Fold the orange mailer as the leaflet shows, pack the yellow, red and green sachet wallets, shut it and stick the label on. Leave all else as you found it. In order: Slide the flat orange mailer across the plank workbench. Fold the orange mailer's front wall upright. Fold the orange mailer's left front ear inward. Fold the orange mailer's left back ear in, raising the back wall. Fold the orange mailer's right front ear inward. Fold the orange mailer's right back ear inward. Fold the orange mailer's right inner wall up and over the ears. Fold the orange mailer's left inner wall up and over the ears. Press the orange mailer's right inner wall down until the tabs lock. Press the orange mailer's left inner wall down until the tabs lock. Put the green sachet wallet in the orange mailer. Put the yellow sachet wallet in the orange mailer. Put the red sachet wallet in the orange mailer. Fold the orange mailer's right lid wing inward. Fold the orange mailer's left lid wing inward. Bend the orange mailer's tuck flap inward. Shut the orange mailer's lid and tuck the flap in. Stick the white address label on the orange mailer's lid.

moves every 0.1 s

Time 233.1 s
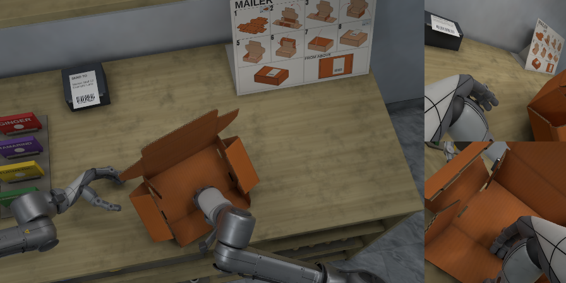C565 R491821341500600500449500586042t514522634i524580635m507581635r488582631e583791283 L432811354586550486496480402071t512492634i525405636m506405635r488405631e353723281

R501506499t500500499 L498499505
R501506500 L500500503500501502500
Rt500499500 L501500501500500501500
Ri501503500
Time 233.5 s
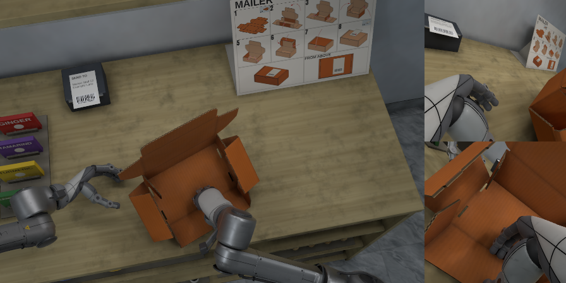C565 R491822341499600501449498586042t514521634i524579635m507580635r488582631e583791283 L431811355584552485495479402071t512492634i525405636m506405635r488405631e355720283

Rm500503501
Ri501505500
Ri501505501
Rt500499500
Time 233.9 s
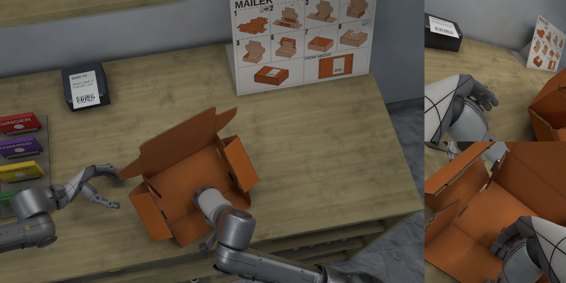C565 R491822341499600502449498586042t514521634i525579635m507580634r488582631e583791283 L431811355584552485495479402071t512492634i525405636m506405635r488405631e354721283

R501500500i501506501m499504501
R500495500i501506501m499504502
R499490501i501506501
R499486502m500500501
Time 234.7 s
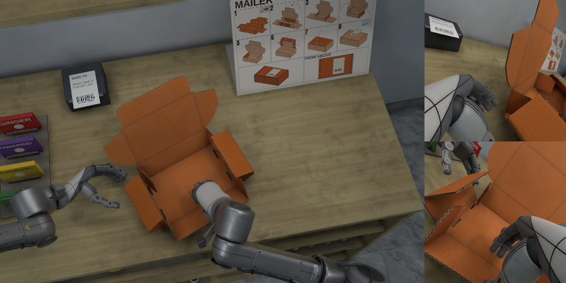C565 R490814343500600500449500586045t514521634i525582636m507582635r488582631e581789288 L431811355584552485495479402071t512492634i525405636m506405635r488405631e354721283

R497482506
R498478507
R501476506t500501500
R505475505500499500500
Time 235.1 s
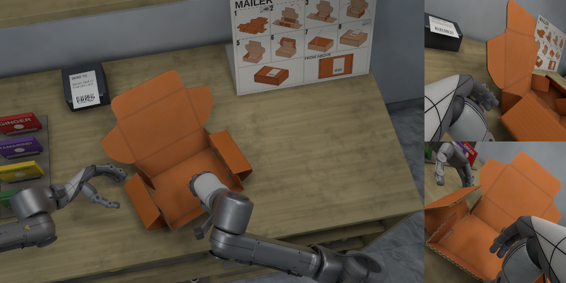C565 R489805346500600500449500586045t513520635i525581636m507582635r488582631e579787293 L431811355584552485495479402071t512492634i525405636m506405635r488405631e354721283

R506481503
R504491501
R501498500
hold
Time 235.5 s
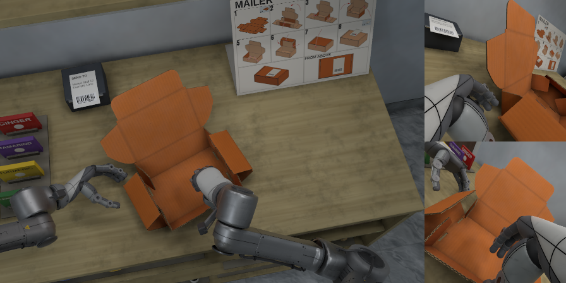C565 R491801347500600500448500586045t514520635i525581636m507582635r488582631e580784296 L431811355584552485495479402071t512492634i525405636m506405635r488405631e354721283

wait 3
R501500499
hold
hold
R506501495506500504500
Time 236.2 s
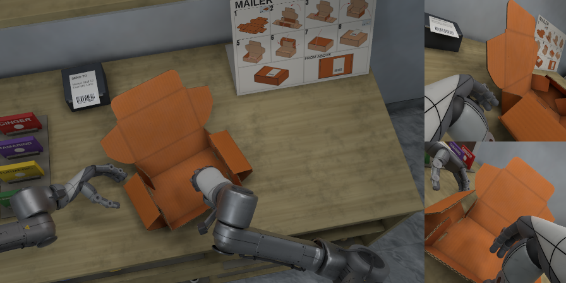C565 R491801348499600501448499586045t514520635i525581636m507582635r488582631e580784296 L431811355584552485495479402071t512492634i525405636m506405635r488405631e354721283

R511504491512500509500
R514505489515500511500
R514505489515500512500 L501498498
R513506489515500512500e522511448
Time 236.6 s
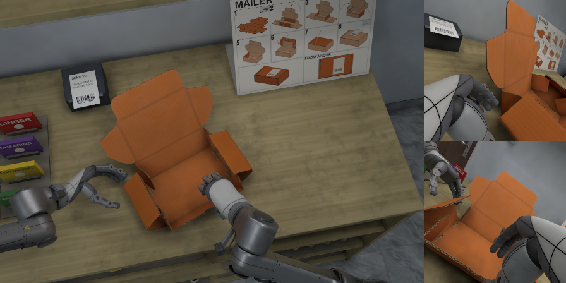C565 R496803344484596521451474583045t514520635i525581636m507582635r488582631e590790278 L431811355584552485495479402071t512492634i525405636m506405635r488405631e354721283

R511507490515500511500e518510447
R508511493513500509500
R504517498510500507500
R499520503
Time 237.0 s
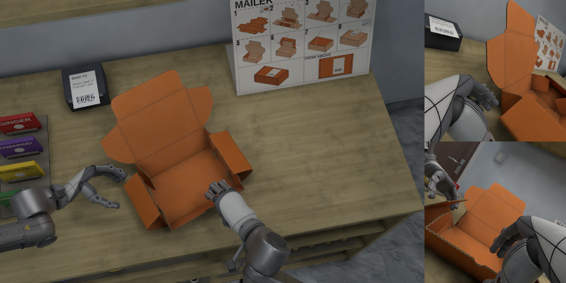C565 R498807343474590535454456577045t514520635i525581636m507582635r488582631e594794259 L431811355584552485495479402071t512492634i525405636m506405635r488405631e354720283

R496520506
R495519507
R495518506
R497511503
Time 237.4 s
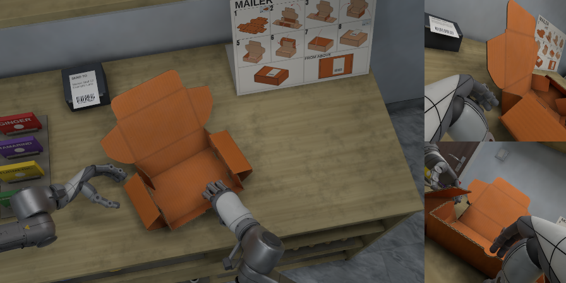C565 R496816346473589536455455577045t514520635i525581636m507582635r488582631e590797256 L431811355584552485495479402071t512492634i525405636m506405635r488405631e354720283

hold
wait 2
Rt501503500i500497500m500498500r500498500
Rt501506500i500494500m500495500r500495500
Rt501506500i500494500
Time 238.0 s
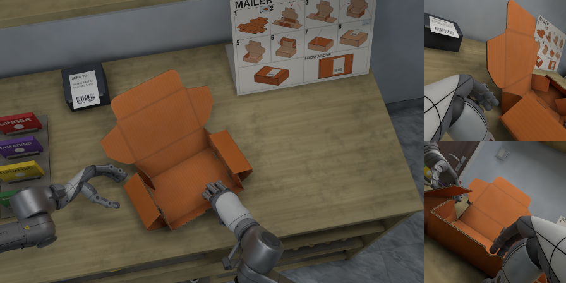C565 R495816346473589536455455577039t514523635i525578636m507579635r489580631e589797256 L431811355584552485495479402071t512492634i525405636m506405635r488405631e354720283

Rt501506500i500493500m500495500r500495500
Rt501505500i500493500m500495500r500495500
Rt501505500i500493500m500495500r500495500
Rt501505500i500493500m500495500r500495500
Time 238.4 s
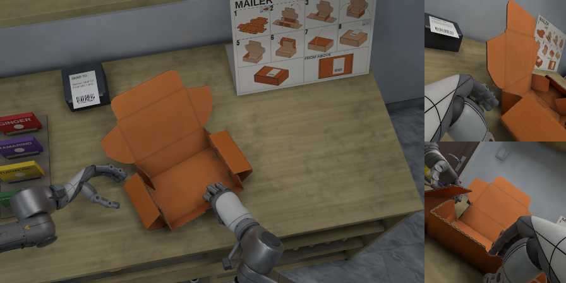C565 R495816346473589537455455577025t515530635i525569636m507573635r489573631e589797256 L431811355584552485495479402071t512492634i525405636m506405635r488405631e354720283

Rt501505500i500493500m500495500r500495500
Rt501505500i500493500m500495500r500495500
Rt501505500i500493499m500495500r500495500
Rt501505500i500493499m500495500r500495500
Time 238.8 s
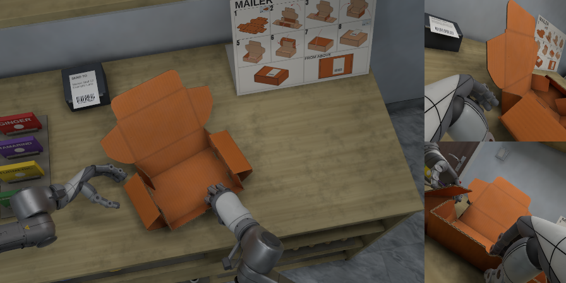C565 R495816346473589537455455577012t516536635i525561636m507567635r489567631e589797256 L431811355584552485495479402071t512492634i525405636m506405635r488405631e354720283

Rt501505500i500497500m500495500r500495500
Rt501505500i500499500m500495500r500495500
Rt501505500i500501500m500495500r500495500
Rt500502500m500495500r500495500
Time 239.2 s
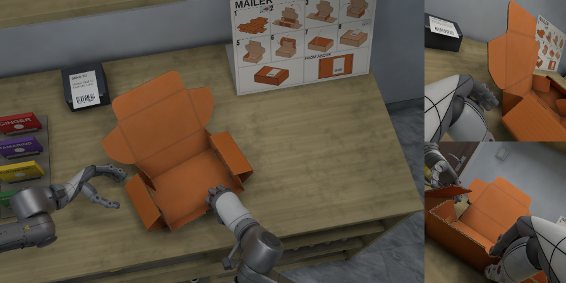C565 R495816346473589537455455577003t517541635i525559636m507561636r489561631e589797256 L431811355584552485495479402071t512492634i525405636m506405635r488405631e354720283

Rt500500499m500494500r500495500
Rt501513495i498491497m499497498r500494500
Rt503526489i497485494m499495496r500496499
Rt504535483i497482492m499493495r500495498
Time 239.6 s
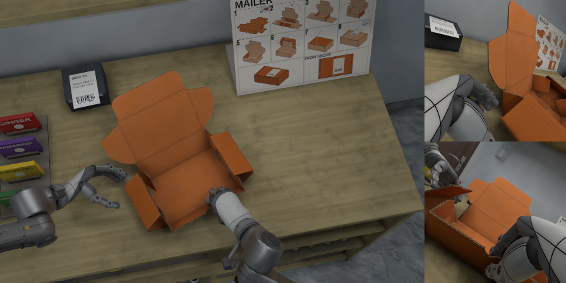C565 R495816346473589537455455577000t517543634i524557635m506558635r488557632e589797256 L431811355584552485495479402071t512492634i525405636m506405635r488405631e354720283

Rt504534484r500494497 L500499499
R500498499497501499500t504533484 L495499498500499500500
R500497498494502497500t504533484 L489499497500497500500
R499497498493502496500t504534484 L486499497500496500500
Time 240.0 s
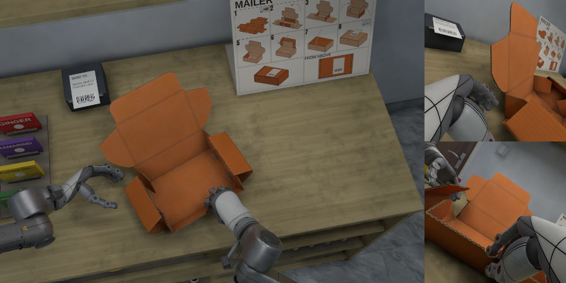C565 R496816346475591533455459579000t517542634i530555635m506557634r488557632e589797259 L429811355584552486497479402071t512492634i525405636m506405635r488405631e353721282

R499497497493503496500t504534484 L485499497500497500500
R500497498493503496500t504534483 L486499497500497500500
R500497498492503496500t505534483i491484492r501493497 L487499497500497500500
R500497498492503496500t505534484m500494497 L491499498
